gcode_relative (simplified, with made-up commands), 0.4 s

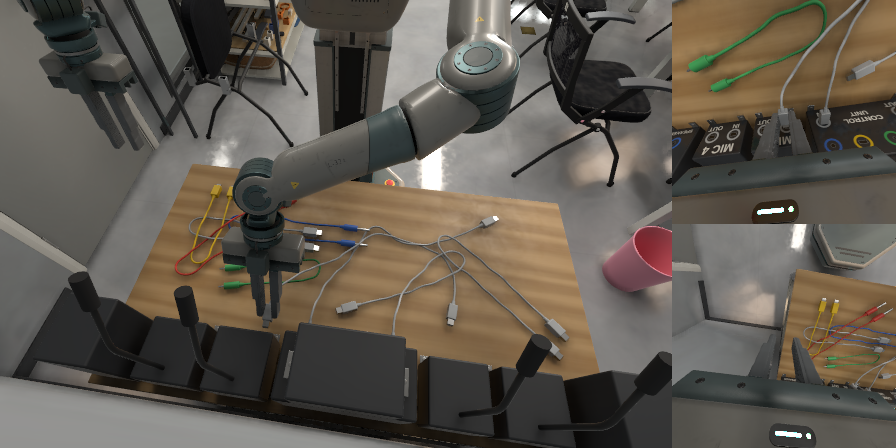R 497 -402 204, 17 0 -99, 0 100 0, 30. L 755 -73 63, 44 0 -90, 1 100 0, 17. Base. Camera 933 81 693, -52 -7 -85, -13 99 0

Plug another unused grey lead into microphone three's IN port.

T1 G91 G1 X0.2 Y0.4 Z0.1
T2 G91 G1 X1.3 Y-0.4 Z-1.8 A0.0 B0.0 C0.0 S0.0
